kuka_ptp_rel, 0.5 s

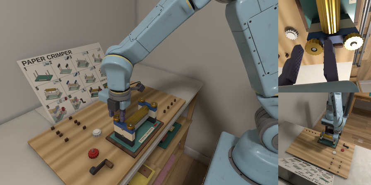R joints -9 28 21 110 -27 52 -71, 482 197 935, 0 0 -100, -100 -8 0, 37. Torso joints 478. Camera 207 479 1277, 50 -69 -52, -81 -59 2

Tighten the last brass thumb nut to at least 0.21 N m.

PTP_REL {A1 11.49, A2 3.12, A3 13.54, A4 -0.96, A5 -10.69, A6 3.38, A7 -52.48}
